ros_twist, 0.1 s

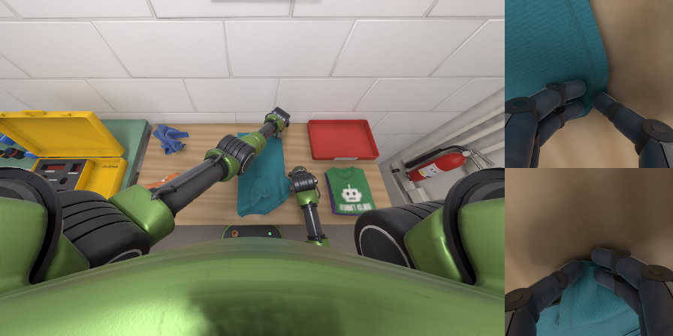R 363 -208 18, 1 0 -100, -97 26 -1, 9, tips 0 -14 145, 12 11 147, -12 12 146. L 666 -151 18, 1 0 -100, 90 -44 0, 7, tips 0 12 146, 12 -12 146, -12 -12 146. Base. Head 0 66. Camera 91 -1 839, 40 0 -91, 0 -100 0

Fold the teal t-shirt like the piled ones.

right_twist: {linear: {x: -0.012, y: 0.005, z: 0.008}, angular: {x: 0.00, y: 0.00, z: 0.00}}
right_gripper: {position: 0.001}
right_thumb: {thumb_x: 0.000, thumb_y: 0.000, thumb_z: 0.000}
right_index: {index_x: 0.000, index_y: -0.015, index_z: 0.001}
right_middle: {middle_x: 0.000, middle_y: 0.000, middle_z: 0.000}
left_twist: {linear: {x: 0.000, y: 0.000, z: 0.000}, angular: {x: 0.00, y: 0.00, z: 0.00}}
left_gripper: {position: 0.000}
left_thumb: {thumb_x: 0.000, thumb_y: -0.016, thumb_z: 0.000}
left_index: {index_x: 0.000, index_y: 0.025, index_z: 0.000}
left_middle: {middle_x: 0.000, middle_y: 0.025, middle_z: 0.000}
cmd_vel: {linear: {x: 0.000, y: 0.000}, angular: {z: 0.00}}
head: {pan: 0.00, tilt: 0.00}
